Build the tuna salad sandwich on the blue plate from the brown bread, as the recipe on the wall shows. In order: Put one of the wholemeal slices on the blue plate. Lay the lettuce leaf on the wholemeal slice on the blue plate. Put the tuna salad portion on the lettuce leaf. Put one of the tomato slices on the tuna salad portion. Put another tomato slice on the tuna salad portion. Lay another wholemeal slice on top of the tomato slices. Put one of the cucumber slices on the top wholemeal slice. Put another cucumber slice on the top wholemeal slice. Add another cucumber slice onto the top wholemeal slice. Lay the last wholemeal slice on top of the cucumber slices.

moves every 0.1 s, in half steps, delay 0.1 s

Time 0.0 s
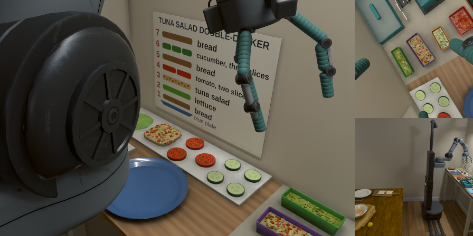C529 R543554357533593483441506420128e496455324

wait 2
R497502503501504498500
R494504510503508500500
R490506518506514500500
R486508522508520499500
R481510528511524499500
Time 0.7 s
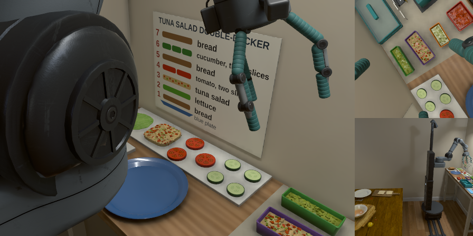C529 R542555359533593483436509424128e496455326

R477512536513528498500
R472516542515534498500
R466518545517540499500
R462518549520544499500e480510535
R458522551520548499500e476512540
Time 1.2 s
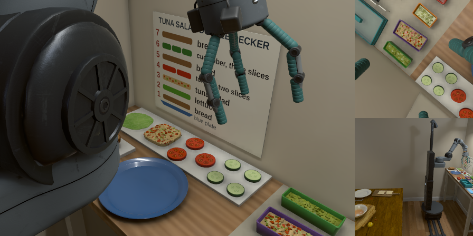C529 R535559369530594486416518448128e494458333

R453524554520552499500e477516541
R449524556520556499500e477518541
R444526558521560500500e475518541
R440528559521562500500e470520543
R435530560520564501500e467522541
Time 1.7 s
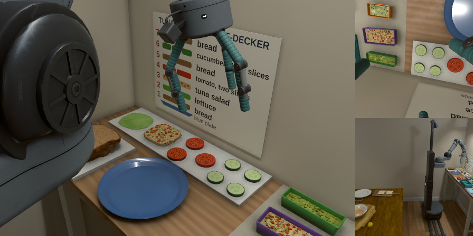C529 R522565384524596489403525501128e487463345

R430532559521568503500e465522541
R429532555521570503500
R427532553519570503500
R424532551517570504500
R423532549516570503500
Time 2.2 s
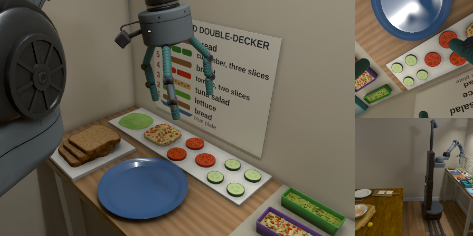C529 R503574400517598493425518564128e478470356

R422532544516570503500
R422532541514568505500e451524529
R423532537513566506500
R423532534510564506500
R428530528509562505500
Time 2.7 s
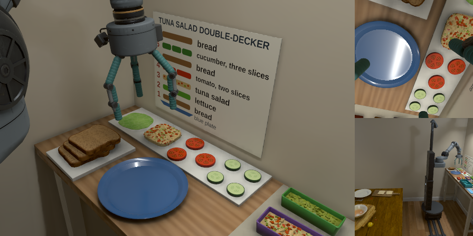C529 R481583411510599496481505598128e466477365

R432528523509560505500
R433526522508556507500
R439524518506552505500
R444522515503546505500e461524511
R450520512503542505500
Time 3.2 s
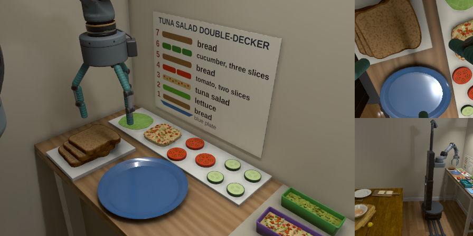C529 R462591418505600499536500593128e455484370

R454518510505538504500
R464514508503530503500
R471512506500524503500
R476510503500520503500
R482508503502514501500
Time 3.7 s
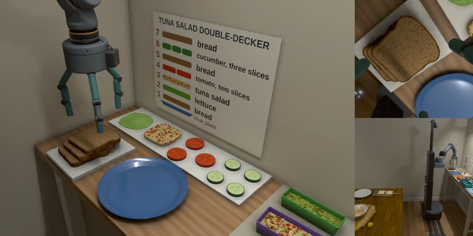C529 R451596420501600500565500576128e448489372

R490504502502508501500
hold
hold
hold
hold
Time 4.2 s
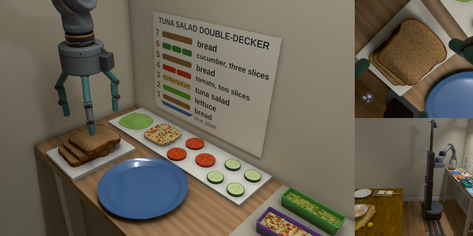C529 R449597421500600500571500571128e446489372

R498516509497496503500
R496532517495492503500
R496538520495492503500
R496532520496494505500
R496518510
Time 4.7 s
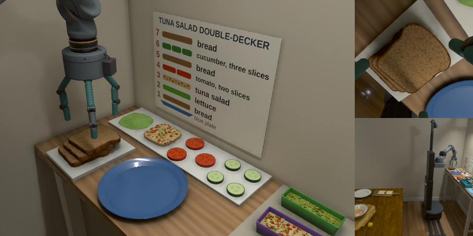C529 R448602424498600497568504574128e448498375

R500506503502498501500
hold
hold
R499516502500498500500
R500532500500498500495
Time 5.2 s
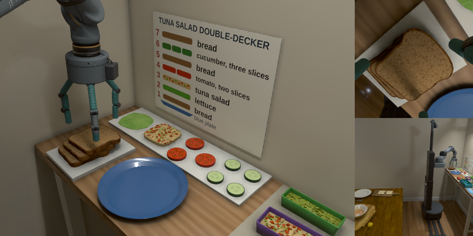C529 R448605425497600496566505575128e449501377

R500540500500498500500
R502536501500498500485
R500520500
hold
hold
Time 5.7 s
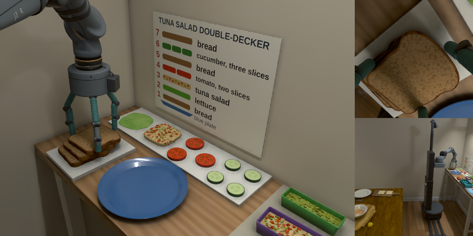C529 R448613425497600496565505576112e449508378

hold
hold
R502500501500500500490
hold
hold
